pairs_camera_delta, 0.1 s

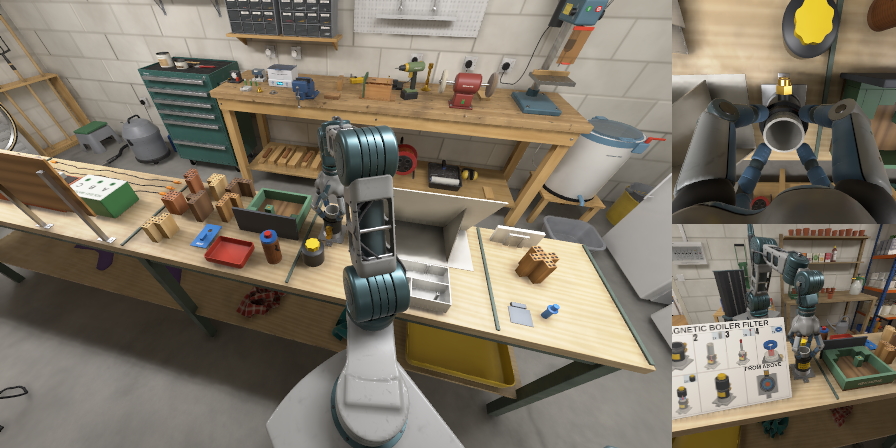R -12 -50 887, 0 70 71, -52 -61 60, 61, tips 0 -40 157, 40 0 157, 0 39 157, -39 0 157. Base. Camera 713, 0 -71 -71

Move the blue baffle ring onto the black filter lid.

position x=+0 y=+0 z=+0 grip=+7 thumb thumb_x=+0 thumb_y=-3 thumb_z=+0 index index_x=+4 index_y=+0 index_z=+0 middle middle_x=+0 middle_y=+4 middle_z=+0 ring ring_x=-4 ring_y=+0 ring_z=+0 | base forward=+0 left=+0 turn_left=+0.0
